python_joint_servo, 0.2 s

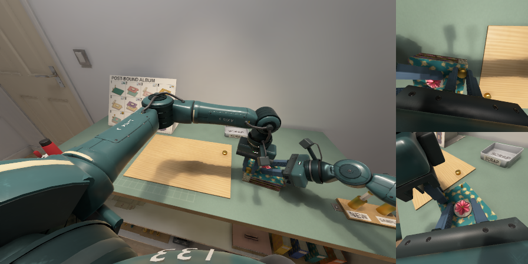R joints 81 42 -98 96 120 -29 -47, 513 -26 58, 20 80 -56, 97 -24 0, 40. L joints 89 18 -92 88 -91 87 -106, 473 31 56, 0 0 -100, -7 100 0, 20. Torso joints 310. Base. Head 29 36. Camera 106 42 454, 71 39 -59, 49 -87 0
right.servo_j([1.414, 0.735, -1.705, 1.675, 2.098, -0.500, -0.822])
right.gripper.move(0.040)
left.servo_j([1.552, 0.313, -1.612, 1.529, -1.582, 1.523, -1.851])
left.gripper.move(0.020)
torso.move(0.310)
base.move(0.000, 0.000, 0.000)
head.move(0.507, 0.629)

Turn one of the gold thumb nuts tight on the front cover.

right.servo_j([1.414, 0.734, -1.704, 1.674, 2.099, -0.502, -0.824])
right.gripper.move(0.030)
left.servo_j([1.551, 0.312, -1.612, 1.528, -1.583, 1.525, -2.321])
left.gripper.move(0.000)
